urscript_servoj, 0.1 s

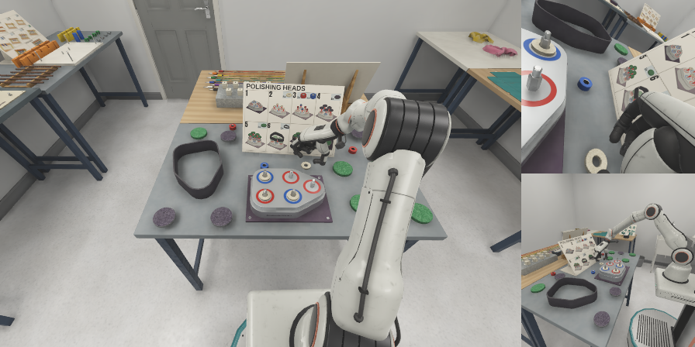R joints 18 38 87 28 64 -118, 693 -66 34, -2 1 -100, 56 83 0, 27, tips 23 32 155, 23 100 156, 9 62 105, -14 57 94, -30 56 85. Torso joints 528. Base. Camera 22 153 713, 66 -2 -75, -3 -100 0
servoj([0.3171, 0.6571, 1.5097, 0.4823, 1.1248, -2.0617])
rq_move(204)
set_thumb([0.023, 0.032, 0.155])
set_index([0.023, 0.100, 0.156])
set_middle([0.009, 0.062, 0.105])
set_ring([-0.014, 0.057, 0.094])
set_little([-0.030, 0.056, 0.085])
set_torso([0.528])
set_base([0.000, 0.000, 0.0000])

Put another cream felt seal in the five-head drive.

servoj([0.3179, 0.6736, 1.5170, 0.5152, 1.0906, -2.0856])
set_thumb([0.023, 0.032, 0.154])
set_little([-0.030, 0.056, 0.084])
